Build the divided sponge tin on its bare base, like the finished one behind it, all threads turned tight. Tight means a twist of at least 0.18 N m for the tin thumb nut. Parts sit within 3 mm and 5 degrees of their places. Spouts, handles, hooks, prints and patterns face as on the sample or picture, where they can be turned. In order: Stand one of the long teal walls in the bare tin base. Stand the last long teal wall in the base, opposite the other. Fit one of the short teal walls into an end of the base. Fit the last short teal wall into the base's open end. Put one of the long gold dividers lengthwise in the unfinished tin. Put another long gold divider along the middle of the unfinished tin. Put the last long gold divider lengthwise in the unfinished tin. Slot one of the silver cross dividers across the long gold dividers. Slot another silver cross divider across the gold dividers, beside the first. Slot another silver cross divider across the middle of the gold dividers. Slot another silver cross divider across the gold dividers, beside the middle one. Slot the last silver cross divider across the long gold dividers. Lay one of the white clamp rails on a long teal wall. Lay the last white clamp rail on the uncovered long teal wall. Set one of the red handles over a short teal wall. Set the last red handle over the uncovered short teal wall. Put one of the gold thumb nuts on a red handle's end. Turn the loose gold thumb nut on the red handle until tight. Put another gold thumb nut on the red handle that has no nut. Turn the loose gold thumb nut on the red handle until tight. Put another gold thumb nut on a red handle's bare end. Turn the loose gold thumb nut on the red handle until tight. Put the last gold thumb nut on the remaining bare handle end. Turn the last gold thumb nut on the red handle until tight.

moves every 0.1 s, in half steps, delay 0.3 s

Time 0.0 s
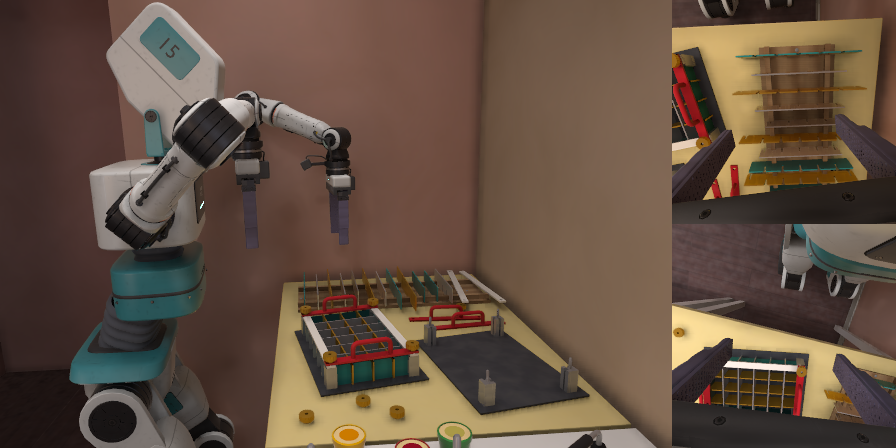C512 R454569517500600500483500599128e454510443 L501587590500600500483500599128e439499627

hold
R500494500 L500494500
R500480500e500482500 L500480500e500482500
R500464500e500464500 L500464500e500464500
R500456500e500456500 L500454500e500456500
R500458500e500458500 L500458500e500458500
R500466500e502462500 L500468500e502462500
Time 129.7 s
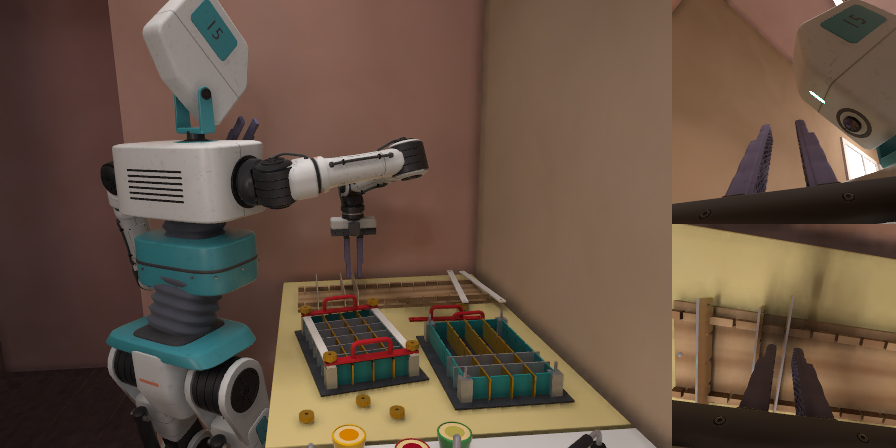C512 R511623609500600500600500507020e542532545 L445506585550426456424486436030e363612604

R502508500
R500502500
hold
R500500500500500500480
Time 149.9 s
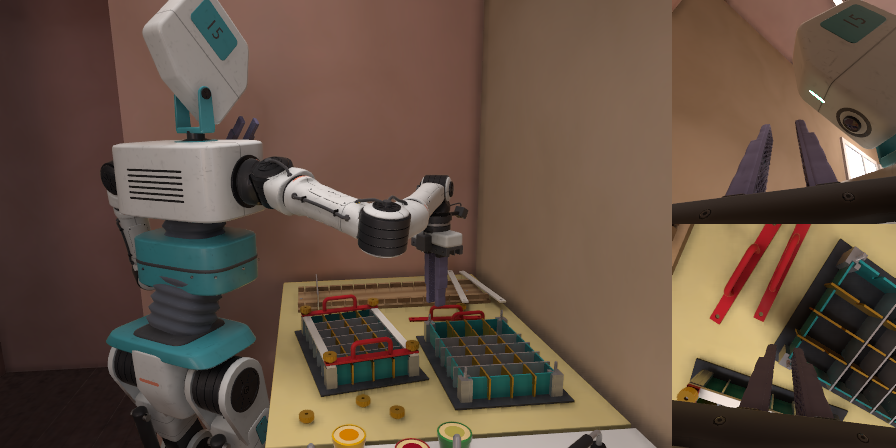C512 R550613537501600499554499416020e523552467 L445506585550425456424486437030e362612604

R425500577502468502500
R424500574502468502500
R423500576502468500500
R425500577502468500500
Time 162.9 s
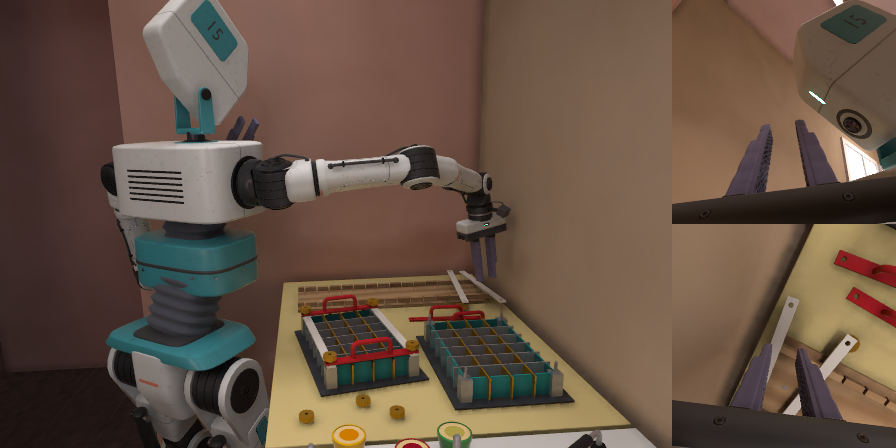C512 R603619590514599503406514470030e545535535 L445506585550425456424486436030e363613604

R504514503
hold
hold
R502508498
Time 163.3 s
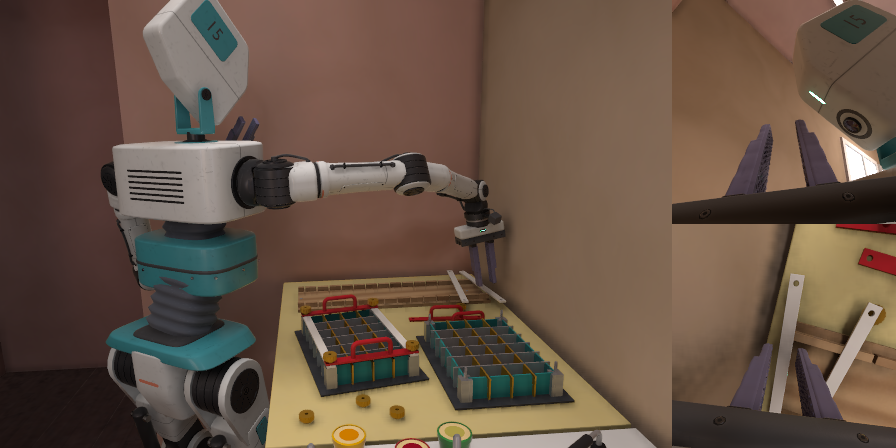C512 R605625595516599501403516484030e543539543 L445506585550426456424486436030e363613604

R502516498
R500520500
R500518500
R500514500
hold
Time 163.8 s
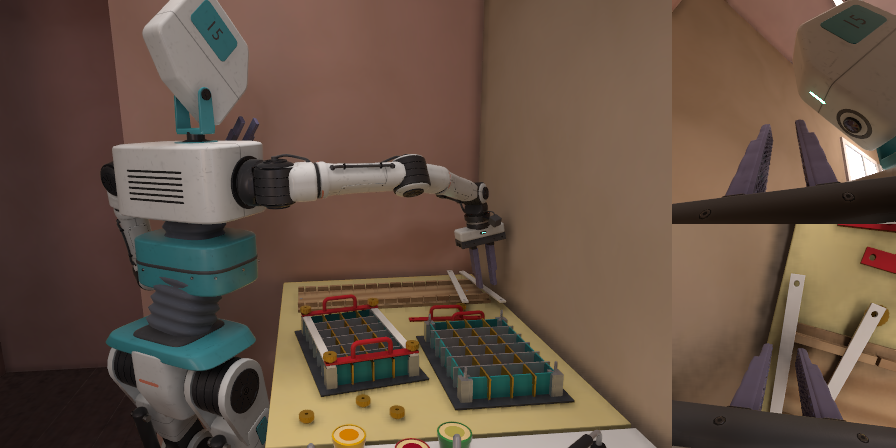C512 R605627595516599501403516483030e543541543 L445506585550426456424486436030e363613604

R500502500
R500500500502500500470
hold
hold
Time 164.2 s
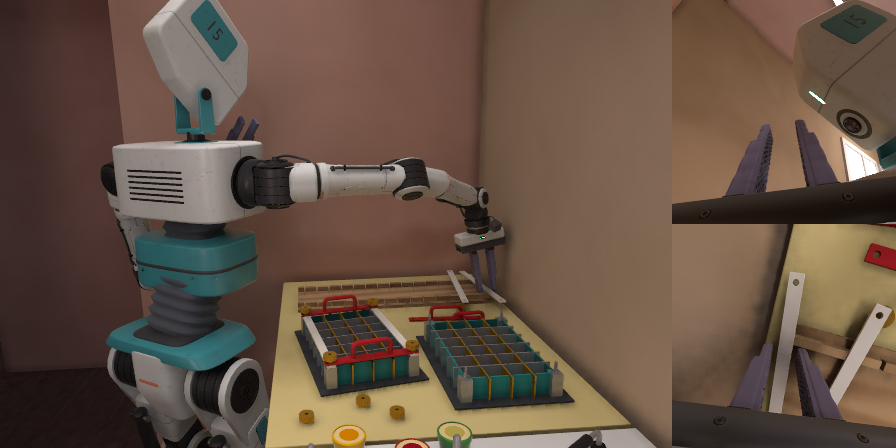C512 R605629595516599501403516483030e542542544 L445506585550426456424486436030e363613604

hold
hold
hold
hold
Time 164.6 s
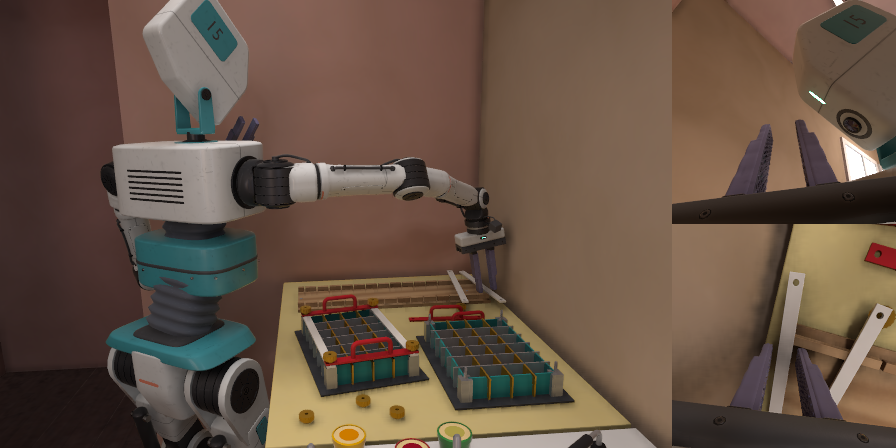C512 R605629595516599502403516483022e543542543 L445506585550426456424486437030e363613604

hold
R500482498
R499460494
R497442475500502502500
R495436452499502504500
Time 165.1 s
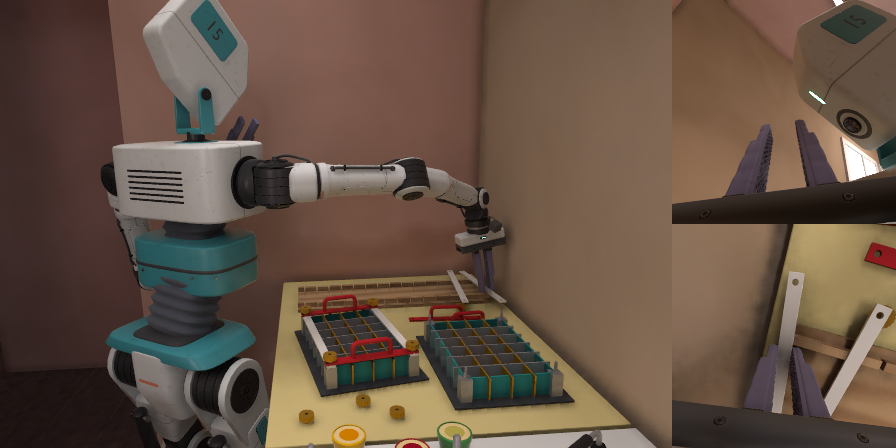C512 R605628595516599501403516483017e543541543 L445506585550426456424486437030e363613604

R496444430499502504500
R494460411499502504500
R492476400499502506500
R492484398499502506500
